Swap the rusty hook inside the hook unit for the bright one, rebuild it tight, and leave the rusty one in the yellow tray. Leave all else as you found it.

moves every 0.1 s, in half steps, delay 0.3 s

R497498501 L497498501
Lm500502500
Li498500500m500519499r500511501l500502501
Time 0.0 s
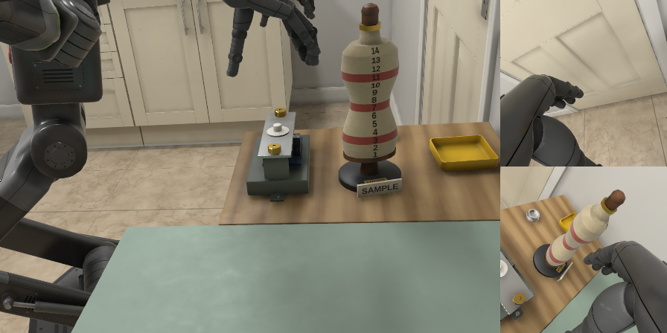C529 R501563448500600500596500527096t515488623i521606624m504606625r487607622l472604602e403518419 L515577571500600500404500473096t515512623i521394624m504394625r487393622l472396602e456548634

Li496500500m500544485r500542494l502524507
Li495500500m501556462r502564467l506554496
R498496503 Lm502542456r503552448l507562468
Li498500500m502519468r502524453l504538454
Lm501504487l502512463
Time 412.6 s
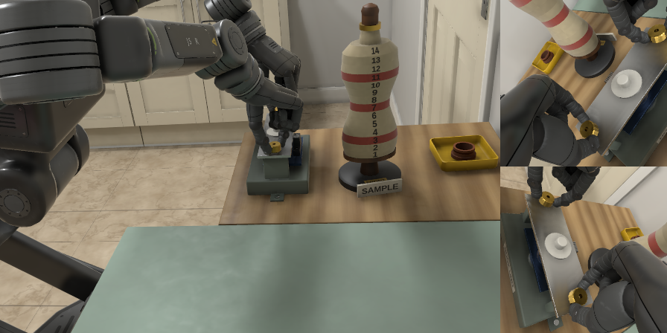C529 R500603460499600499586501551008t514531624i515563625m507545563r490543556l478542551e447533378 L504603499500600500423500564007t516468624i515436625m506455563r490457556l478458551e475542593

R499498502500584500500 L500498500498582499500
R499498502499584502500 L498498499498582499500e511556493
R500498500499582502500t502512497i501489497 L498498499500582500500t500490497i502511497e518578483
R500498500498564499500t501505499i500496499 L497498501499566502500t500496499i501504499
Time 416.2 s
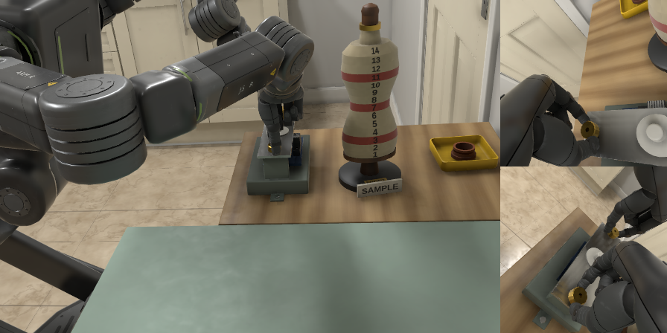C529 R500603460500600499514501599007t514532624i516564625m507544570r490540562l479539556e450552377 L504603499500600500402500479007t515469624i515437626m507456570r491460562l479461556e482527567

R497498501502586501500m500500497r500501497l500500498e493488496 L499498502500586500500e470514575
R499498502500588500500 L497498501498588499500m500500497r500499498l500499498
R499498502498590499500t503515496m500500497l500501498 L497498501500590500500
R499496502499590497500m500501498r499501498 L496498502499588502500m500500497e475498541
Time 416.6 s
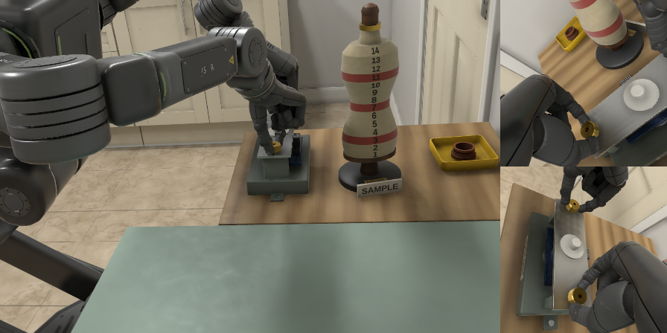C529 R500603460499600500566501575007t515531624i516564625m507544567r490540559l479539554e446544374 L504603499500600500407500536007t515468624i515437626m507456567r490460559l479461553e477529583

R500496500501584498500 L497498501499582502500t502487496m500499498r499499499l500499499
R500498500500576500500 L497498501498576499500
R499498502500572500500m500501499r500502499l500501499 L498498499498572499500e504540512
R499498502499576502500 L498498499500576500500r500499499l500499499e513578513
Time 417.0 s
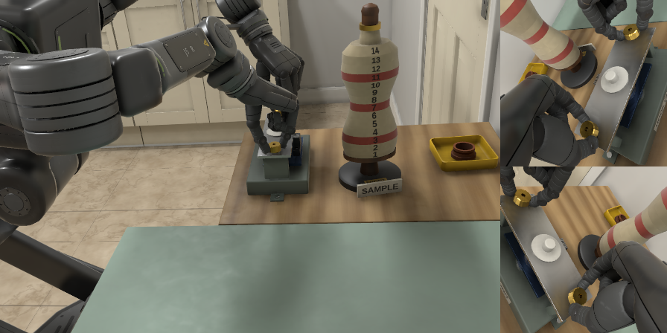C529 R500603460500600500596500528008t515531624i516563625m507544564r490542557l479540552e450543378 L504603499500600500441500580007t515468624i515436626m507456563r490459557l479460552e473529591

R502498501499580502500 L497498501500580500500e519606507
R502498501497576501500t502510497i501492497 L497498501500576500500t501491497i502510497e520600494
R500496500498558499500t501503499i500498499r500499500 L497498501498558499500t500498499i500502499l500501500
R498496499498536499500t501500500i500501500 L496498500500536500500t500501500i500499500r500501501l500501501
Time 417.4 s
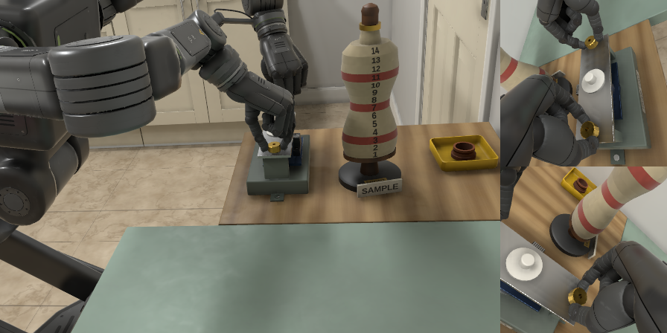C529 R500603460499600501598501481008t515531625i516563625m507545563r490543556l478541551e458543387 L505603499500600500485500599008t516469624i515437626m507455563r490458556l478458551e474541594

R498498499t501500500i500502501 L496498500500516500500t500501500i500499500
R498498499499506502500t501499500i500503501 Lt500502500i500499500
Rt501499500i500503500 Lt500502500i500498500
Rt501498500 Lt500503500i500497500
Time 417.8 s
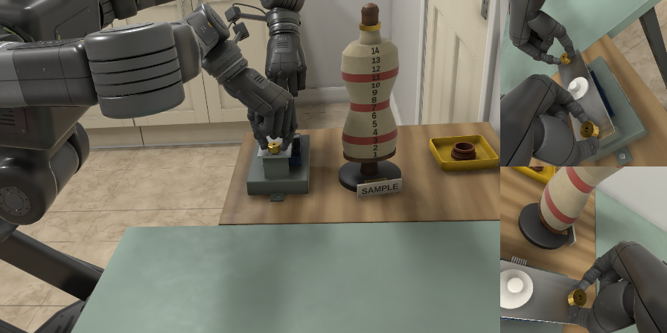C529 R500603460500600500589500455011t514528625i516564625m507545563r490542556l478541551e463543394 L504603499500600499513501599011t515470624i515435626m507455563r490459557l478459552e476549592

Lm500500501
Li500499500m500501505r500501504l501500501
Rm500499504r500499503l500499503 Lm500502507l501502506
R497500498m500498507r500499504 Li500501500m500502508
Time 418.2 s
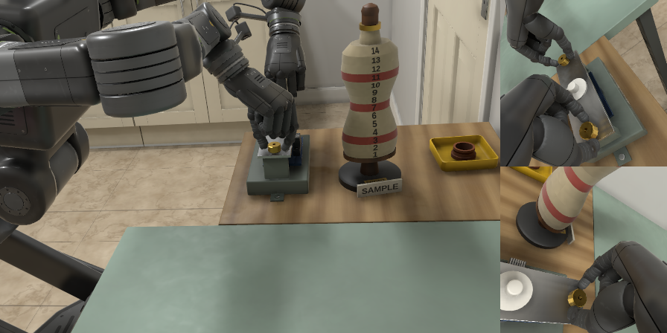C529 R500603460500600500589500454015t515527625i516567625m507545563r490542556l478541551e463543394 L504603499499600499513501599015t515473624i515432626m507455563r490459557l478459552e476549592

Rm500498507r500498507l501498506 Lm500502504r500500505l500501503
Ri499500500m500499507 Lm499500502l500500502
Rr500500504 Lm499500502
Rr500500502l500500502 Lr500500502l501500502
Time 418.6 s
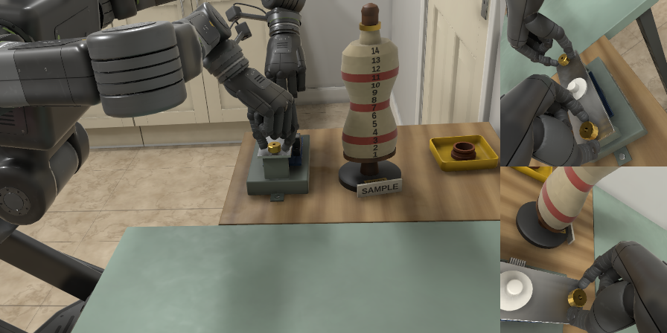C529 R500603460500600500589500454014t515526625i516567625m507543569r490541560l478540554e463543394 L504603499500600499513501599014t515473624i515432626m507458571r490460562l478461557e476549592

Rm499501502r500500502l500500502 Lm500499502
R498498499500494500500r500500502 L497498501500494500500
R498498499500486500500 L497498501500486500500m500499501l500500501
R498498499500466500500r500500501l500500501 L498498499500466500500e491482515
R497498501500442500500 L498498499501442498500e486458515
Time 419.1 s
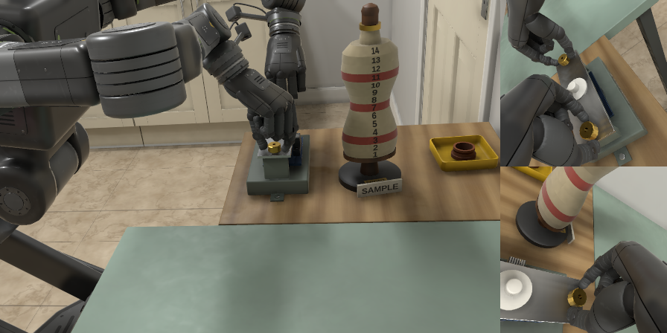C529 R500603459499600500589500454014t515526625i515567625m506543573r490540565l478539558e463543394 L504603499500600499513501599014t515473624i515432626m506457573r490460566l479461559e476549592

R498498499501424498500 L498496499501424498500
R498496499501420498500 L497494498500420500500
R498498499502420501500 L497498498499420502500e497488501
R498498499502420501500 L498498499500420500500
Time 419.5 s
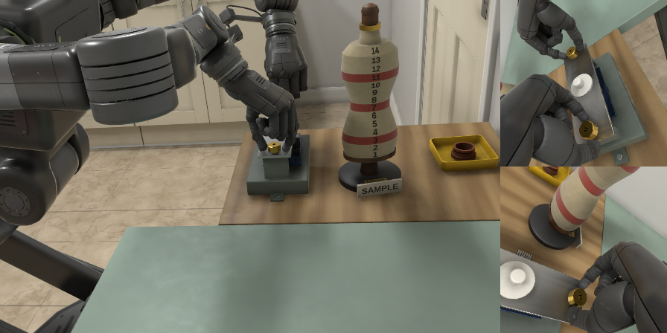C529 R500603460499600499598501479014t515526625i515567625m506544574r490540566l478539560e458543386 L504603499500600500486500599014t515473624i515432626m506457574r490460566l479461560e474543595

R500498500502416501500e457500459 L500498500498416499500
R497498501501412498500e462488467 L500496500498412499500
R498496499501410498500 L498496499498408499500
R498498499501412498500 L498498499500410500500
